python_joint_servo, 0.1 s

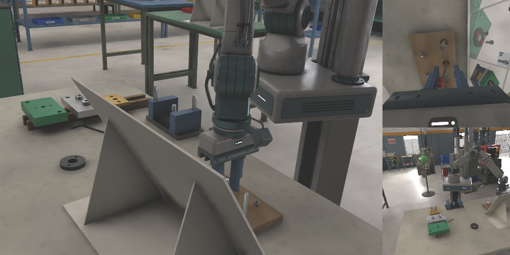R joints -43 53 18 88 -22 43 -40, 387 474 883, 0 0 -100, 93 36 0, 32. Torso joints 590. Base. Camera 620 1087 1294, -23 -89 -40, -97 24 3
arm.servo_j([-0.756, 0.922, 0.318, 1.541, -0.379, 0.742, -0.701])
arm.gripper.move(0.032)
torso.move(0.590)
base.move(0.000, 0.000, 0.000)

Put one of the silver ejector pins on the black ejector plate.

arm.servo_j([-0.757, 0.924, 0.318, 1.538, -0.379, 0.743, -0.701])
arm.gripper.move(0.000)
